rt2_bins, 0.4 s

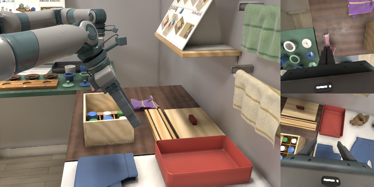R 594 -397 192, 50 0 -87, 0 -100 0, 90. L 542 308 140, 0 0 -100, -1 -100 0, 2. Base. Camera 476 -1122 532, 18 92 -35, 98 -19 0

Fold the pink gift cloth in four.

0 128 128 128 128 128 128 75 128 148 125 127 130 130 255 128 128 128
